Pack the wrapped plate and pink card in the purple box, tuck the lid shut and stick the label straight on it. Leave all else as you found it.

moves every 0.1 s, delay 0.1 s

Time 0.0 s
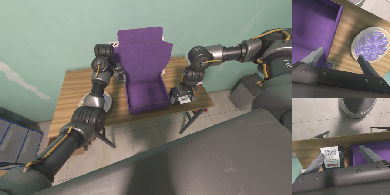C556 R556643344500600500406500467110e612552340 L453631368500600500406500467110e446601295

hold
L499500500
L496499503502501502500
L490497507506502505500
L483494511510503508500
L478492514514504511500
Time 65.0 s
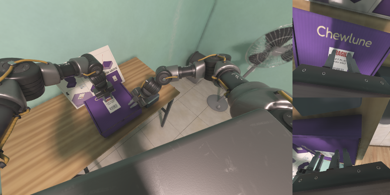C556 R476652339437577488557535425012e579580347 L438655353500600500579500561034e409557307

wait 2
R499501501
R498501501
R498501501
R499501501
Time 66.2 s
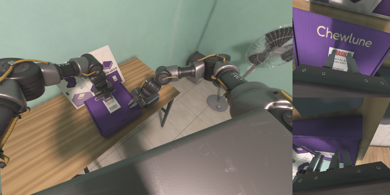C556 R475653340437577488557535426012e578580347 L438655353500600500579500561034e409557307

R499505500
L504504495
L507504490
L510504486
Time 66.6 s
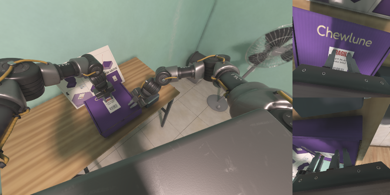C556 R475653339437577488557535426012e578581347 L439655352500600501579500561034e409557307

R499504500 L510504486
L511504485
L511504485
L511505485
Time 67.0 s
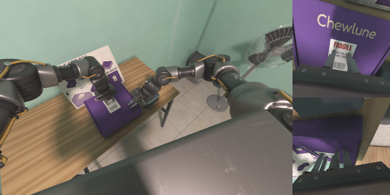C556 R475653339437577488557535426012e578581347 L443655347500600501579500561034e407558306

L511504485
L511504485
L511503485
L511504485
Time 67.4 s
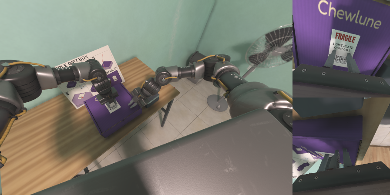C556 R475653339437577488557535426012e578581347 L446655342499600501579500561034e406558306

L511504486
L511504486
L511504486
R499503500 L507504491
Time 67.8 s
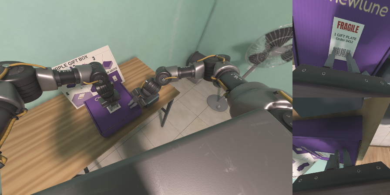C556 R475653339437577488557535426012e578581347 L450655337500600501579500561034e406559306

L504503495
hold
hold
R500495501 L496491495499500499540
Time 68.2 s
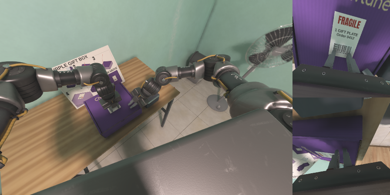C556 R475653339437577488557535426012e578581347 L452655335500600501579500561034e406559306

R502487502500500500540 L489479489499500499540
R511481508500500500540 L476473479500500499540
R522481512500500500540 L466476468500500500540
R529483516500500500540 L461479463500500500530e456478478
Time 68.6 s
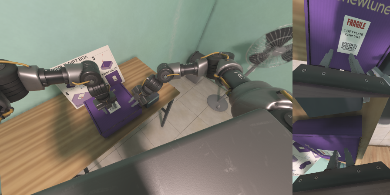C556 R478648341437577488557535425028e580578347 L446648328501600500580499561057e399555303

R531485518500500499540 L459481462e457471475
R530485520500500498531 L459484463e457476471
R529485521499500496500 L458486463e456483466
R528485521498501493500 L456488462e458490462
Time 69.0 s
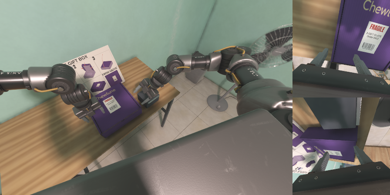C556 R490642349439578488557534425080e591571347 L429640313501600501580499561080e381545293

R527484522498502489500 L455488463e460489459
R526484522498503486500 L456489462
R522485521497503485500 L460490465
R514490513498502489500 L474494477
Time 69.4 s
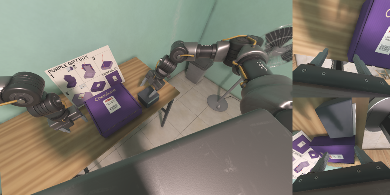C556 R502636358451586487559522423080e593561348 L412636298501600501580499561080e365541276

hold
hold
hold
R500501501 L501500500
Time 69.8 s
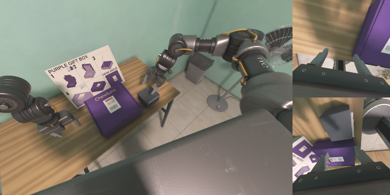C556 R504634360457589487560517422080e591557350 L408635295501600501580499560080e359540268

R499500500
hold
hold
L500500500
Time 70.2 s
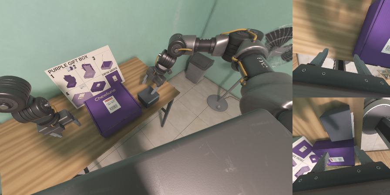C556 R504634360457589487560517422080e591557350 L407635294500600500580499561080e359540268

hold
R501500500
L500500500
hold
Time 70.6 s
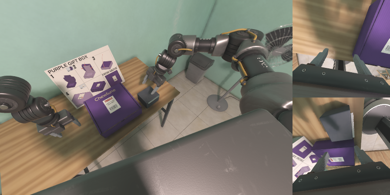C556 R504634360457589487560517422080e590557350 L407635294500600500580500561080e359540268

hold
hold
hold
hold
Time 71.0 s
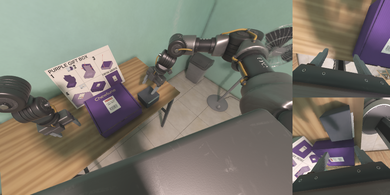C556 R504634360457589487560517422080e590557350 L407635294500600500580500561080e359540268

done
